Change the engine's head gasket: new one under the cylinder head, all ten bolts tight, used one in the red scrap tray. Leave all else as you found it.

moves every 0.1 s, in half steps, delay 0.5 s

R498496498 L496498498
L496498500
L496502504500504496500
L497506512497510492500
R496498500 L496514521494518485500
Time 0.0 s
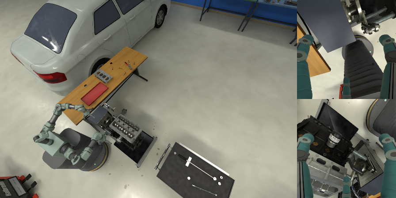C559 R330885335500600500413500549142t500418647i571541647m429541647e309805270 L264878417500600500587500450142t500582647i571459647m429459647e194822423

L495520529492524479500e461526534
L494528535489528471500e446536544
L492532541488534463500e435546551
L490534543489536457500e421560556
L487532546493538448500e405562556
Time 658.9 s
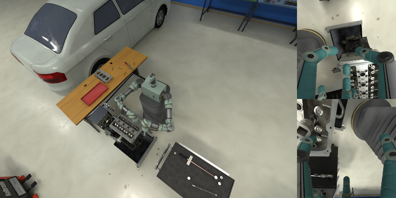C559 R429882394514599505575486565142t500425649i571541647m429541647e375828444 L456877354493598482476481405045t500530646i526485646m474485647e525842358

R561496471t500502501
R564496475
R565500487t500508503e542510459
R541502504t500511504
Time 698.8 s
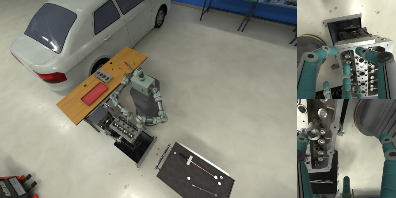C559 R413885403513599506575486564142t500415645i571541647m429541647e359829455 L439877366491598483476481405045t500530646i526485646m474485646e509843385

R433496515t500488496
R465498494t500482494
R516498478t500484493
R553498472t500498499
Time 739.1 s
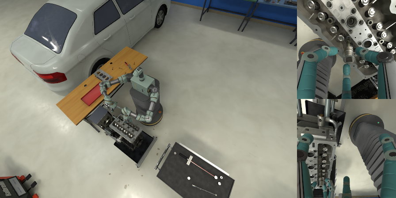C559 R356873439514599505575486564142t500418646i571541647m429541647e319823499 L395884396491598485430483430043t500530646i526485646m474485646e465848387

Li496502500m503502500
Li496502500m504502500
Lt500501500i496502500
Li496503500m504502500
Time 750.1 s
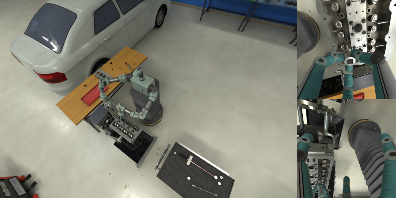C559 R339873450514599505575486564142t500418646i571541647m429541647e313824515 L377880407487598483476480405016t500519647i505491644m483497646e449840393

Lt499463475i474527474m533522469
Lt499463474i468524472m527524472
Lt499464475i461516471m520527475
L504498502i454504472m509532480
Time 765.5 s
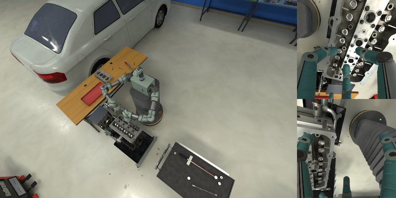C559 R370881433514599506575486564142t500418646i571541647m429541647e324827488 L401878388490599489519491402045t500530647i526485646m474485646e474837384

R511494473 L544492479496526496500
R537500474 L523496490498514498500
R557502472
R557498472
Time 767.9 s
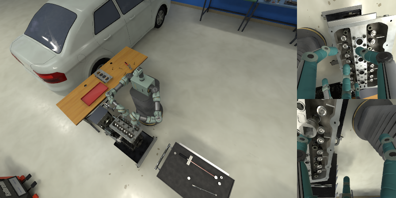C559 R398886415513599506575486564142t500418647i571541647m429541647e344830465 L422876377490598485475483405045t500530647i526485646m474485646e494842383

R463498494t500481493
R516498478t500484493e524510475
R555500470t500498499e544506457
R563498471t500503502e546506457
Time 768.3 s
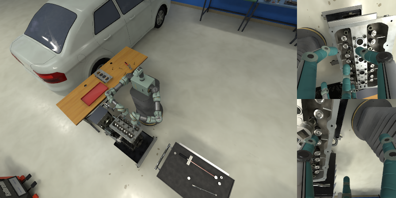C559 R393885418515599505574485566141t500428651i571541647m429541647e339830469 L423876377490598485475483404045t500530647i526485646m474485646e494842383

R562498479t500506503
R558500496t500510505
R519498512t500510504
R474496523t500503501
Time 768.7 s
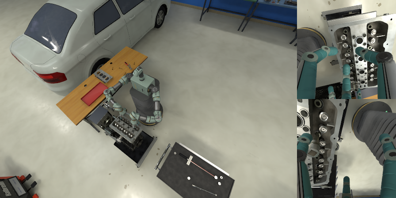C559 R387885418514599505575486564142t500413644i571541647m429541647e338831470 L421876377491598485475484405045t500530647i526485646m474485646e493842383

R445496532t500499500
R439496535t500498499
R435496529t500496498
R429496517t500489496
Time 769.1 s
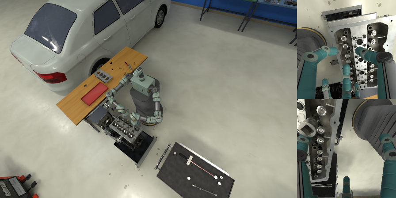C559 R397886414514599506575486564142t500416646i571541647m429541647e344831465 L422876377490598485475483405045t500530647i526485646m474485646e494842383

R442498504t500482494
R472498499t500487495
Rt500498499
Rt500503501
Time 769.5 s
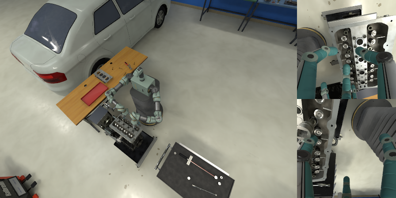C559 R393885419514599506574485566140t500430651i571541647m429541647e337831471 L423876377490598485475483404045t500530647i526485646m474485646e494842383

hold
hold
hold
L494498503
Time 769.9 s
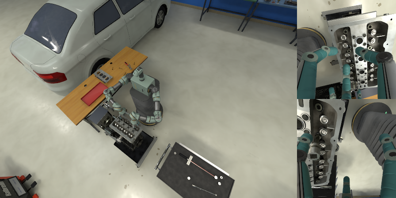C559 R383885421514599505575486564142t500415645i571541647m429541647e334831474 L421876377491598485475483405045t500530647i526485646m474485646e493842383

R498498502 L494498505
hold
L498496504
hold
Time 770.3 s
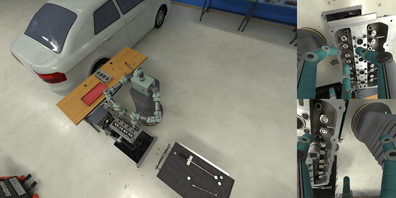C559 R384885420514599505575486564142t500418646i571541647m429541647e334830474 L422876377490598485475483405045t500530647i526485646m474485646e494842383

hold
R504498502
R521498494
R545500485
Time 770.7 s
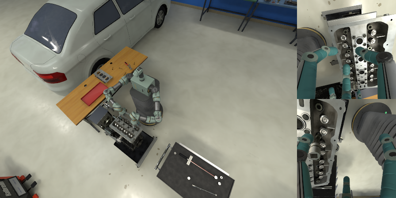C559 R384885420514599505575486564142t500418646i571541647m429541647e334830474 L422876377490598485475483405045t500530647i526485646m474485646e493842383

R558498476
R560498474
R562498479
R561502492t500509504
R525502511t500512506
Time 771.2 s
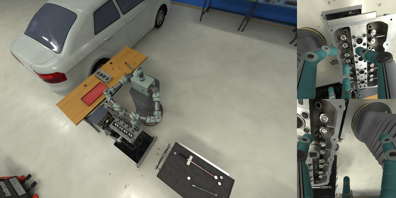C559 R387885419514599505575486564142t500418646i571541647m429541647e336830472 L421876377490598485475483405045t500530647i526485646m474485646e493842383

R478498524t500507503
R445496532t500501500
R437496535t500498499
R432496527t500493498
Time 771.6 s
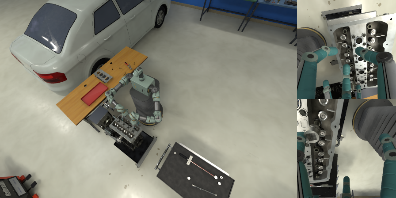C559 R395885415513599505576486564142t500411643i571541647m429541647e342830467 L421876377491598485475484405045t500530647i526485646m474485646e493842383

R433496513t500486496
R469498491t500483494
R522498480t500494497
R556498474t500501500
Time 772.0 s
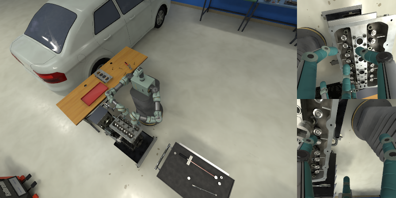C559 R393885419514599506574486566141t500429650i571541647m429541647e339830470 L422876377490598485475483405045t500530647i526485646m474485646e493842383

R564496473t500503501
R562498481t500505502
R562500494t500510505
R523500512t500513506
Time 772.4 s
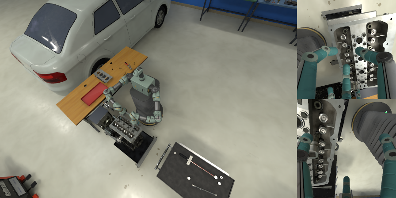C559 R386885419514599505575486564142t500415645i571541647m429541647e336830472 L421876377491598485475484405045t500530647i526485646m474485646e493842383

R478498524t500507503
R445496532t500500499
R439496535e456514541
R432496525t500493497
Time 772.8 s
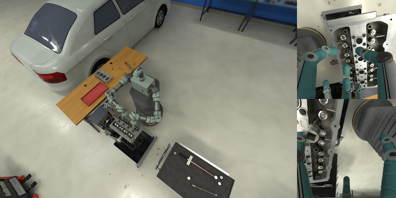C559 R395885415513599505576486564142t500411643i571541647m429541647e342829467 L421876377490598485475483405045t500530647i526485646m474485646e493842383

R433496511t500486496
R467498491t500482494
R520498480t500492497
R556498474t500499500
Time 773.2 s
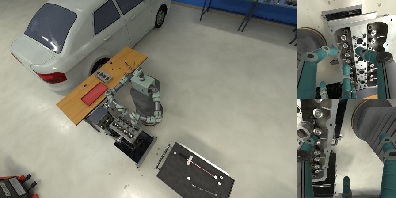C559 R393885419514599506574486566140t500430650i571541647m429541647e339830470 L422876377490598485475483405045t500530647i526485646m474485646e493842383

R564496473t500503502
R564498481t500505502
R560500494t500510504
R521500512t500512505
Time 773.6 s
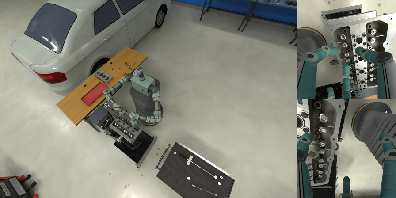C559 R386885419514599505575486564142t500415645i571541647m429541647e336831472 L421876377491598485475484405045t500530647i526485646m474485646e493842383

R474498523t500505502
R445496532t500499500
R439498535t500498499
R435498529t500494498
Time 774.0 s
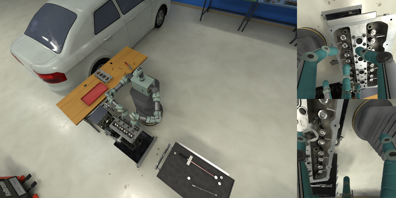C559 R395885415514599505575486564142t500412644i571541647m429541647e342830467 L421876377490598485475483405045t500530647i526485646m474485646e493842383

R433498515t500487495
R467498493t500483494
R520498480t500492497
R555496472t500500501
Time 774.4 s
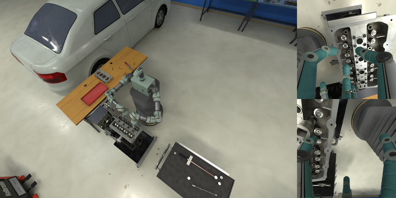C559 R393884419514599506574486566141t500429650i571541647m429541647e339830470 L422876377490598485475483404045t500530647i526485646m474485646e493842383

R563496471t500503501
R562498481t500505502
R560500496t500510504
R521500512t500512505
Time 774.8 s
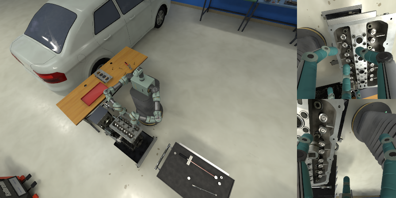C559 R385885420514599505575486564142t500416646i571541647m429541647e335830474 L421876378491598485475483405045t500530647i526485646m474485646e493842383

R476498523t500505502
R445496532t500499500
R439496535
R432496527t500493497
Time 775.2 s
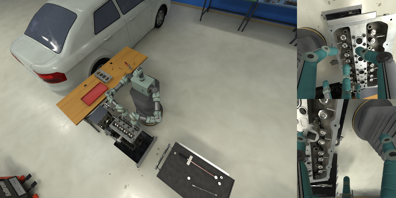C559 R395884415513599505575486564142t500412644i571541647m429541647e342829467 L421876377490598485475483405045t500530647i526485646m474485646e493842383

R433496513t500487495
R469498493t500482493
R520500480t500492497
R556500474t500501500
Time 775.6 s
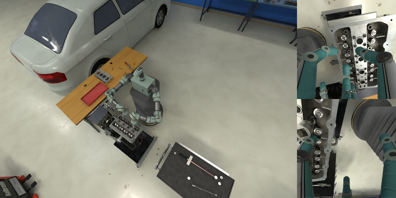C559 R393884419514599506574486566141t500429651i571541647m429541647e339829470 L422876377490598485475483404045t500530647i526485646m474485646e493842383

R564496473
R564496481t500505502
R562498494t500510505
R523500512t500513506
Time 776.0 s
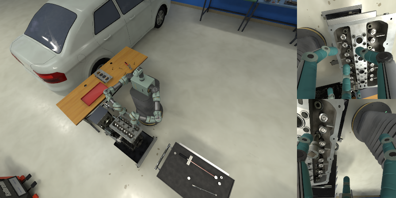C559 R385884420514599505575486564142t500415645i571541647m429541647e335830474 L421876378491598485475483405045t500530647i526485646m474485646e493842383

R476498525t500506503
R443498532t500500499e458516537
R437498535t500498499
R432498527t500493497
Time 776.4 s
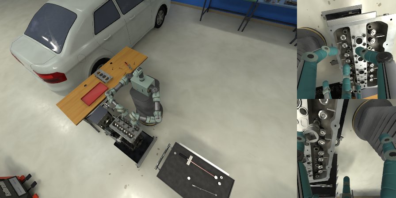C559 R395884415513599505576486564142t500411643i571541647m429541647e342829467 L421876377490598485475483405045t500530647i526485646m474485646e493842383

R429496513t500486496
R446496502t500482494
Rt500493497
R498496502t500501500
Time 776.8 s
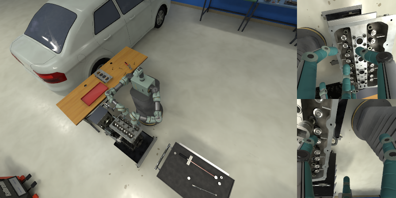C559 R393884419514599506574486566140t500430650i571541647m429541647e339830470 L422876377490598485475483405045t500530647i526485646m474485646e493842383

hold
hold
hold
hold
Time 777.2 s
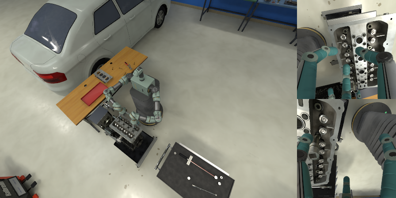C559 R383884421514599505575486564142t500416646i571541647m429541647e334830474 L421876377491598485475484405045t500530647i526485646m474485646e493842383

R519498492
R542498482
R560498474
R559498472
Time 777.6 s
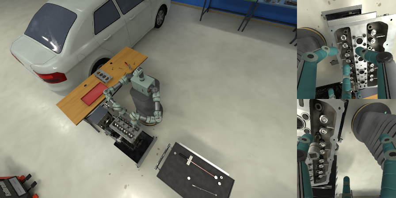C559 R384884421514599505575486564142t500418646i571541647m429541647e334830475 L422876377490598485475483405045t500530647i526485646m474485646e493842383

R562500479
R561502492t500509504
R525502511t500511505
R478498524
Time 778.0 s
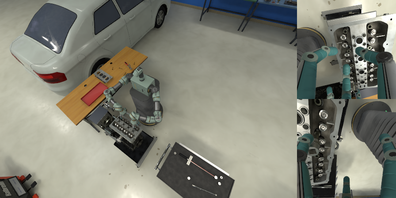C559 R388884418513599506576486564142t500416645i571541647m429541647e338830471 L421876377490598485475483405045t500530647i526485646m474485646e493842383

R445496532t500501500
R439496535t500498500
R432496527t500494498
R431496513t500487496
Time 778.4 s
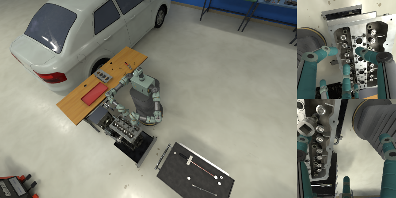C559 R397884415513599506575486564142t500417646i571541647m429541647e343829466 L421876377490598485475484405045t500530647i526485646m474485646e493842383

R467498493t500483494
R520498482t500493497
R558498474t500500499
R563496471t500503501
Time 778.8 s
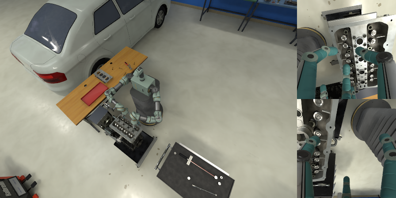C559 R391884421514599505574486566140t500431651i571541647m429541647e337830472 L422876377490598485475483405045t500530647i526485646m474485646e493842383

R562498479
R560500494t500509504
R521500512t500511505
R476498525t500505502
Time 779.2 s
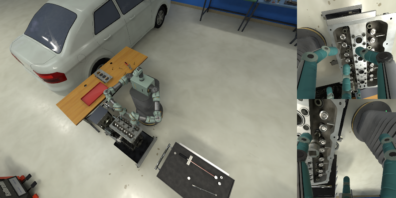C559 R388884418514599505575486564142t500414645i571541647m429541647e338829471 L421876377491598485475484405045t500530647i526485646m474485646e493842383

R445496532t500500501
R439496535t500498499
R432498527t500493497
R433496513t500487495
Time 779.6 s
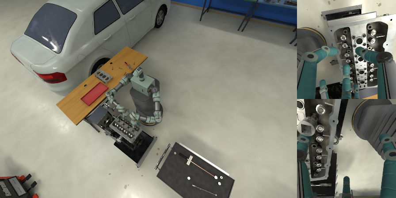C559 R398884415513599506575486564142t500419647i571541647m429541647e344829465 L422876377490598485475483405045t500530647i526485646m474485646e493842383

R467498493t500482494
R520498480t500493497
R556498474t500501500
R564496473
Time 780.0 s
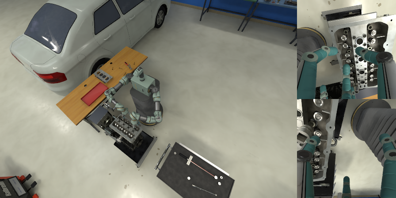C559 R391883421514599505574486566139t500431651i571541647m429541647e337829472 L422876377490598485475483405045t500530647i526485646m474485646e493842383

R564498481t500504502
R560500494t500509504
R523500512t500512506
R476498525t500507503
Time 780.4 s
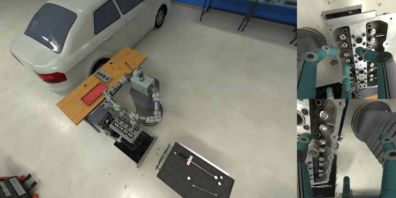C559 R388884418514599505575486564142t500414645i571541647m429541647e338829471 L421876377491598485475484405045t500530647i526485646m474485646e493842383

R445496532t500501500e460512536
R439496535t500498499e458516539
R432498527t500492497e460514538
R431496513t500485495e469500531
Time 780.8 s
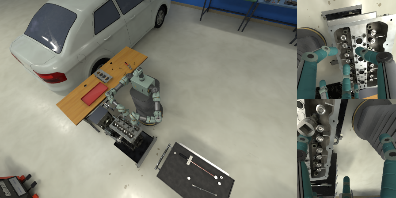C559 R398884415513599506575486564142t500417646i571541647m429541647e343828466 L422876377490598485475483405045t500530647i526485646m474485646e493842383

R467498491t500482494e496502504
R520500480t500493497e524502475
R557496472t500501500
R563492471t500503501
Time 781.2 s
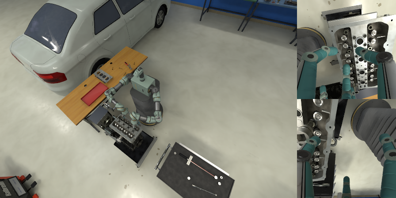C559 R392883420514599506574486566139t500431651i571541647m429541647e339829470 L422876377490598485475483404045t500530647i526485646m474485646e493842383

R564500481t500504502
R560504496t500508504
R521502512t500511505
R474498523t500504502
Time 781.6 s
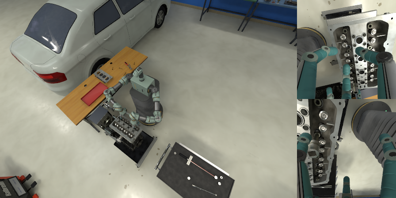C559 R387884419514599506575485564142t500415645i571541647m429541647e336830473 L421877377491599486475484405045t500530647i526485646m474485646e493843383

R443496532t500500499
R439496535t500498499
R433498529
R431496515t500487496
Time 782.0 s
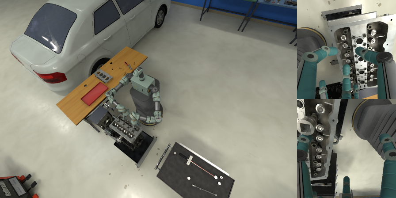C559 R398884415513599506575486564142t500418647i571541647m429541647e344829465 L422876377490598485475483405045t500530647i526485646m474485646e493842383

R465498494t500482494
R520498480
R557498472t500499500
R565496471t500503501
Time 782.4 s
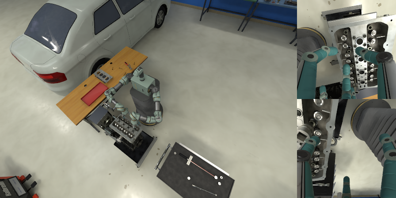C559 R391883421514599506574486566139t500432651i571541647m429541647e337829472 L422876377490598485475483405045t500530647i526485646m474485646e493842383

R562498481t500505502
R558500494t500510504
R519502512t500511505
R476498523t500505502
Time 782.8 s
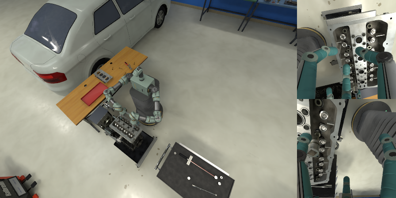C559 R388883418514599506575486564142t500413645i571541647m429541647e338829471 L421876377491598485475484405045t500530647i526485646m474485646e493842383

R445496532t500499500
R439496535
R433496529
R427496516t500486495
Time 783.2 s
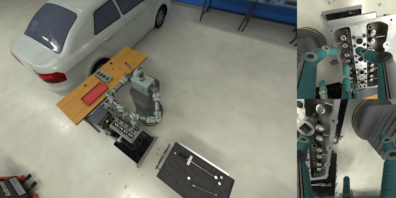C559 R398883415513599506575486564142t500418646i571541647m429541647e343828466 L422876377490598485475483405045t500530647i526485646m474485646e493842383

R444496504t500482493
Rt500492497
Rt500501500
hold
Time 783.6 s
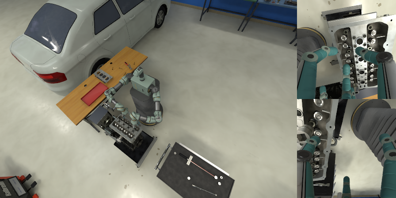C559 R392883420514599506574485566139t500431651i571541647m429541647e339829470 L422876377490598485475483404045t500530647i526485646m474485646e493842383

Rt500503501
hold
hold
R521500492
